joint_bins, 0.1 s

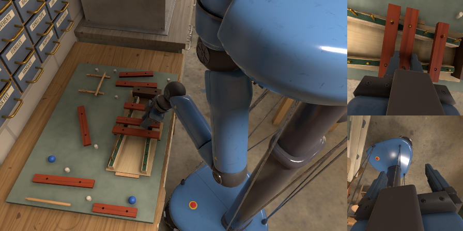R joints 4 -40 142 0 -102 0, 195 -223 97, 0 0 -100, -7 -100 0, 94. L joints -8 -28 129 -24 -82 53, 337 270 88, 36 35 -86, 71 -70 0, 29. Torso joints 740. Base. Camera -205 588 930, 47 -40 -79, -61 -79 4

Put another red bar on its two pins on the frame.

128 128 128 128 128 128 255 128 128 126 128 129 129 1 128 128 128 128
